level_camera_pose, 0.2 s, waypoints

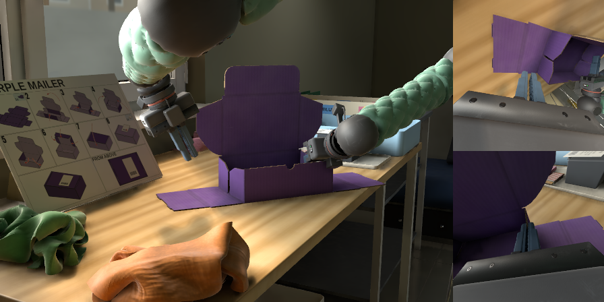R 206 277 1303, -35 42 84, 93 1 38, 2. L -80 229 1135, 42 90 13, 83 -43 36, 6. Base. Camera 338, 0 19 98, 100 0 0
R552569576465542584593501538002 L480557534542590513583457536006 B500500500

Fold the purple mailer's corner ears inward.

R552572577462540583592508538000 L465561532552582523576443532000
